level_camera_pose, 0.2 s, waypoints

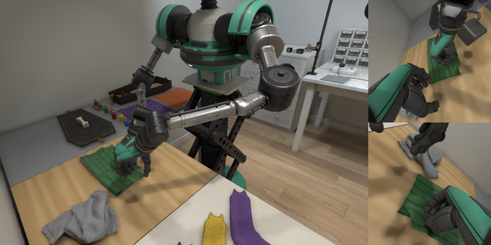R -235 554 626, 1 100 1, -72 1 -69, 6, tips 15 38 124, 21 58 125, 4 59 125, -13 54 122, -28 57 109. L -167 462 507, 0 100 0, 90 0 -43, 40, tips 15 -19 124, 21 -74 125, 4 -74 125, -13 -75 122, -28 -77 109. Base. Camera 1330, -2 50 87, 100 5 0
R441639406501600501428501431006t500500500i500500500m500500500r500500500l500500500 L458615377500600500590500457040t500500500i500500500m500500500r500500500l500500500 B500500500

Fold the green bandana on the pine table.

R441636406500600501428501431021t500492501i500507501m500506500r500507500l500508500
